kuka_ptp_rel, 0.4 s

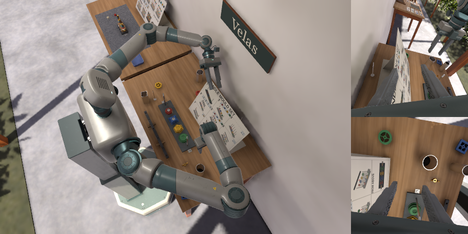R joints 101 51 -112 134 86 -76 -8, 443 -235 1062, 0 1 -100, -100 0 0, 60. L joints 83 36 -88 79 143 -62 -46, 653 34 1171, -20 -85 -49, -89 -5 45, 56. Torso joints 843. Base. Camera 166 -588 2335, 15 43 -89, 90 -44 -6

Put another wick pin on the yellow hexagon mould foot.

R: PTP_REL {A1 0.19, A2 0.47, A3 0.11, A4 0.08, A5 0.28, A6 0.05, A7 -0.49}
L: PTP_REL {A1 -7.27, A2 -5.13, A3 8.69, A4 -5.76, A5 -2.90, A6 -0.66, A7 -0.08}
SET_torso({t1 -1.0})
